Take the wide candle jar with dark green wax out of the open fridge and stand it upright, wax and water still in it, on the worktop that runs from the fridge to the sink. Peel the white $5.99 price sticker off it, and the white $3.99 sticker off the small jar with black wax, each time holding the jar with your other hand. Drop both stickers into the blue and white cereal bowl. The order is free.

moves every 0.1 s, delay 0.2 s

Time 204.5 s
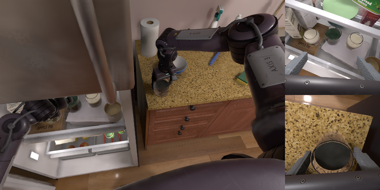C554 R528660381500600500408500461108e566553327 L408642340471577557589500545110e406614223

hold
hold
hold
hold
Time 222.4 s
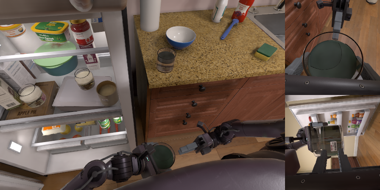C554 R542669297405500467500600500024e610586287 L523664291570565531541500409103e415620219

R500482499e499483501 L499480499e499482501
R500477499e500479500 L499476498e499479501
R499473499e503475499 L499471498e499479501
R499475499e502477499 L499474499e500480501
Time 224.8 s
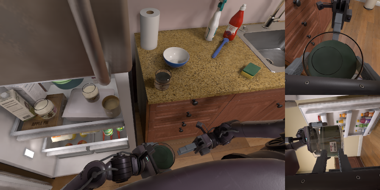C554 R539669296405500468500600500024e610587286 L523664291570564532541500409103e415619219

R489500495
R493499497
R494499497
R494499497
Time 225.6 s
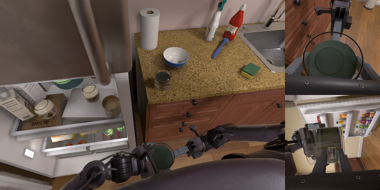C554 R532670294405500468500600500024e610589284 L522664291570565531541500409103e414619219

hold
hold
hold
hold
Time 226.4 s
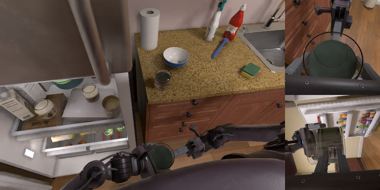C554 R532670294405500468500600500018e610589284 L522665291569565531541500409103e414619219

hold
R497498498
R497495498
R497493498501500500496
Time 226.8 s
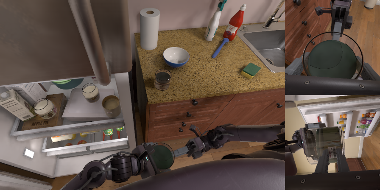C554 R532670294405500469500600500017e610589284 L522665291569565531541500409103e414619219

R497492498501500500509
R497492498
R498492498
R498492497
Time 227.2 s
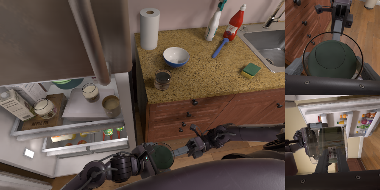C554 R532668294405500469500600500017e612587283 L522665291569565532541500409103e414619219

R497492497
R497490498
R497489498
R498488498
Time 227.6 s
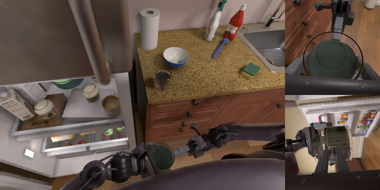C554 R532665294405500469500600500017e613584283 L522665291570565532541500409103e414619219

R498488498
R498488498
R498488498
R498490498
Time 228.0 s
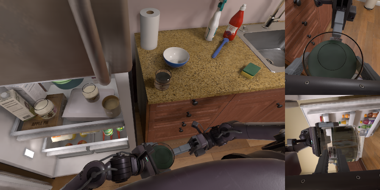C554 R532661294405500469500600500017e615582282 L522664291570564532541500409103e414619219

hold
hold
hold
R498497498
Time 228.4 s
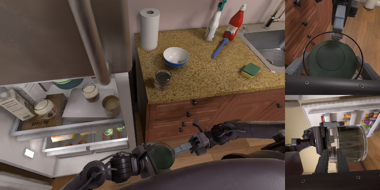C554 R532657294405500469500600501017e617579281 L522664291570564532541500409103e414619219

R498496498500500499500
R498495498501500497500
R497495498502500495500
R496497497503500492500
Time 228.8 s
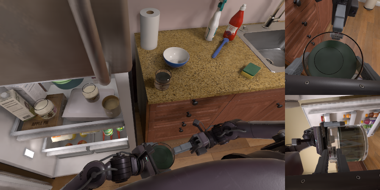C554 R532657294405502469501600501017e618577281 L522664291570564532541500409103e414619219

R494498496503500491500
R493498497503500491500
R493498496502500492500
R493498496502500495500
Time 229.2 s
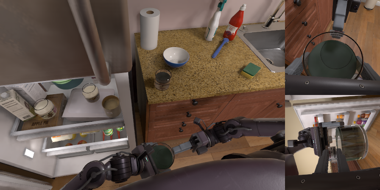C554 R532656294406515469514599505017e620571281 L522665291570564532541500409103e414619219

hold
R495498497500499501500
hold
hold
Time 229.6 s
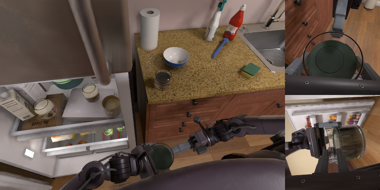C554 R531656293407522470521598507017e621568281 L522664291570564532541500409103e414619219

R500497498
R507495500
R513495503
R518495507
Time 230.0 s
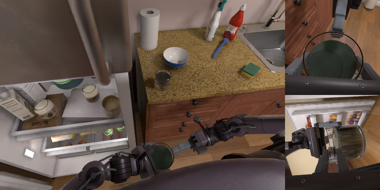C554 R532655293407521469520598507017e621567281 L522664291570564532541500409103e415619219

R521492514500502499500
R522490524499504498500
R519489536499506497500
R514487546499508496500
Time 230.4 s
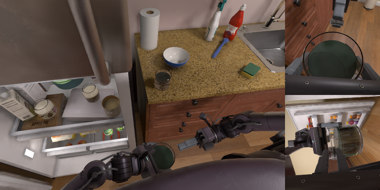C554 R539653298407521470520598507017e621564281 L523664291570564531541500409103e415619219

R513486550499509495500
R512486550499509495500
R512486550499509495500
R512487551499510495500
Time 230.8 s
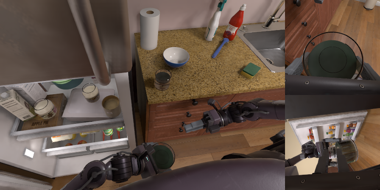C554 R547647320406527481528596501017e622559282 L523664291570564532541500409103e414619219

R511487550499510495500
R510487549499510494500
R509487548499511494500
R507488547498512494500
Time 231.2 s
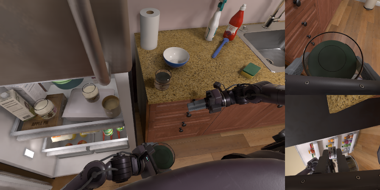C554 R552642343406534494535594495017e621561283 L523664291570564532541500409103e414619219

R505489545497512493500
R504490543497512492500
R502491541497514492500
R501491540496515492500e493506511
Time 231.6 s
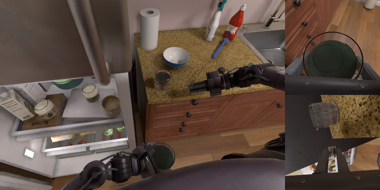C554 R556637364411544509542589485017e618565286 L523664291570564532541500409103e414619219

R500491540496515491500e491505514
R498492540496515491500
R498492539495516491500
R498492538495516491500
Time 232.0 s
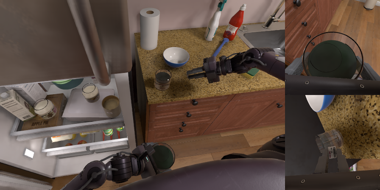C554 R556634380419554523547583471017e616567290 L523664291570564532541500409103e414619219

R499493538496516491500
R498494538496515491500
R495499538496514492500
R491504539496514493500
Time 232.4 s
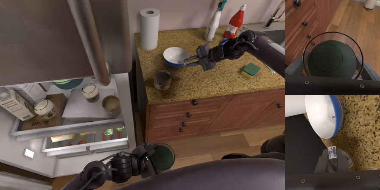C554 R556632398434566536549574453017e610570298 L523664291570564532541500409103e414619219

R487511537497512495497
R485515534498510496500
R489512522499507497500
hold
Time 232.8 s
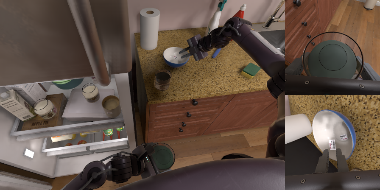C554 R553634416449575543545566439016e595573311 L523664290570564532541500409103e415619219

R501499499501501500497
hold
R500499497500500500497
R498499498
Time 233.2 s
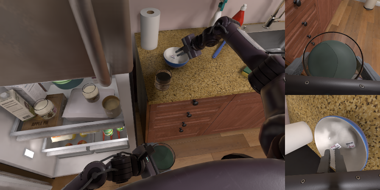C554 R550637422454576546542564436010e588573316 L523664290570564531541500409103e415619218

R497498498500500500497
hold
R500499497
hold
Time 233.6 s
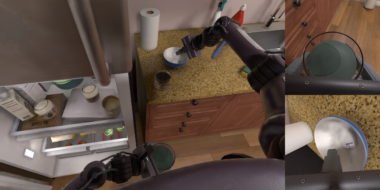C554 R550637422454576545542564436000e587573316 L523664290570564531541500409103e415619218

hold
hold
hold
hold
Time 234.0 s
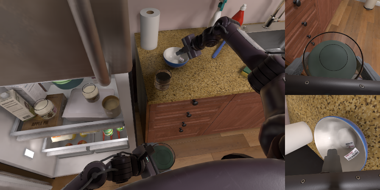C554 R550637422454576545542564436000e587573316 L523664290570564532541500409103e415619219

hold
hold
hold
hold
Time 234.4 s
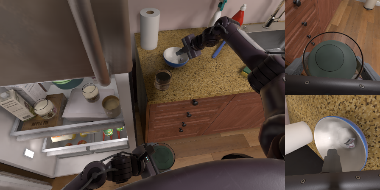C554 R550637422454576545542564436000e587573316 L523664290570564532541500409103e415619218

hold
hold
hold
hold
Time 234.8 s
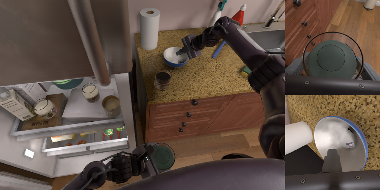C554 R550637422454576545542564436000e587573316 L523664290570564532541500409103e415619218

hold
hold
hold
hold
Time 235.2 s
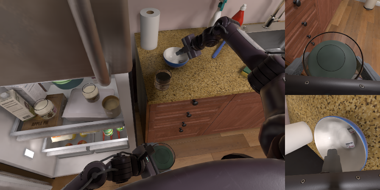C554 R550637422454576545542564436000e587573316 L523664290570564532541500409103e415619218

hold
hold
hold
hold
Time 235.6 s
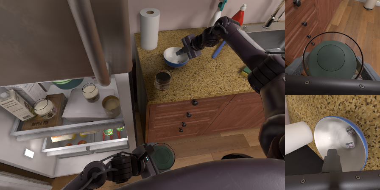C554 R550637422454576545542564436000e587573316 L523664290570564532541500409103e415619218

hold
hold
hold
hold
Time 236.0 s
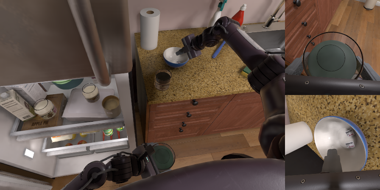C554 R550637422454576545542564436000e587573316 L523664290570564532541500409103e415619218

hold
hold
hold
hold
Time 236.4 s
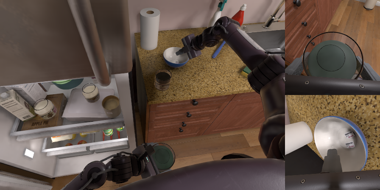C554 R550637422454576545542564436000e587573316 L523664290570564532541500409103e415619218

hold
hold
R502496492502497499500
R504493486504493498500
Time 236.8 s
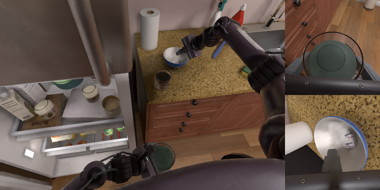C554 R550637422454576545542564436000e587573316 L523664290570564532541500409103e415619218

R508490480506489497500
R509488475508486497540
R509488472509484497540
R506490472509484497540
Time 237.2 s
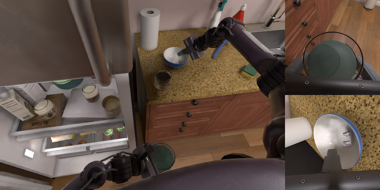C554 R553635416451575545552566446000e598573309 L523664290570564531541500409103e415619218

R503493471509484498540
R500496470509484500540
R498497470510483501540
R497498469510483501540
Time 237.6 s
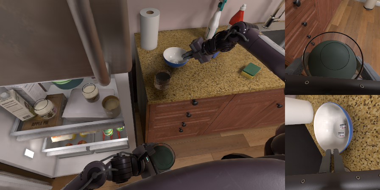C554 R555631404443571542565570470019e608570300 L523664290570564532541500409103e414619219

R496499468509484502540
R496500468509484502540
R496500468510483501540
R496500468510483501500
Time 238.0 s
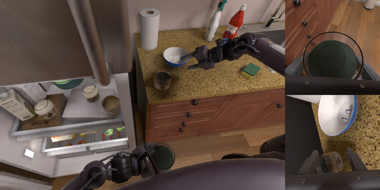C554 R554631391431563536567574498077e615566292 L523664291570564531541500409103e414619219

R496500468509484502500
R496500468509484502500
R497500468509484501500
R497500467509483501500
